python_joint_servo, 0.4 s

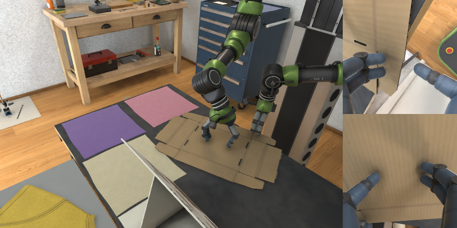R joints -27 15 66 40 -84 82, 459 50 23, 0 0 -100, 49 -87 0, 63, tips 0 -40 145, 12 40 147, -12 40 147. L joints -49 -20 99 8 -80 78, 287 76 -2, 46 27 -85, -73 -43 -53, 39, tips 0 29 129, 12 -27 130, -12 -27 130. Torso joints 774. Base. Camera 962 540 617, -43 -70 -58, -86 51 1
right.servo_j([-0.468, 0.253, 1.146, 0.701, -1.465, 1.423])
right.gripper.move(0.063)
right.move_thumb(0.000, -0.040, 0.145)
right.move_index(0.012, 0.040, 0.147)
right.move_middle(-0.012, 0.040, 0.147)
left.servo_j([-0.851, -0.351, 1.720, 0.132, -1.394, 1.361])
left.gripper.move(0.039)
left.move_thumb(0.000, 0.029, 0.129)
left.move_index(0.012, -0.027, 0.130)
left.move_middle(-0.012, -0.027, 0.130)
torso.move(0.774)
base.move(0.000, 0.000, 0.000)

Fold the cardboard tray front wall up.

right.servo_j([-0.415, 0.254, 1.145, 0.700, -1.516, 1.369])
right.move_thumb(0.000, -0.041, 0.145)
right.move_index(0.012, 0.041, 0.147)
right.move_middle(-0.012, 0.039, 0.146)
left.servo_j([-0.862, -0.321, 1.688, 0.088, -1.381, 1.380])
left.move_thumb(0.000, 0.028, 0.129)
left.move_index(0.012, -0.028, 0.131)
left.move_middle(-0.012, -0.028, 0.131)
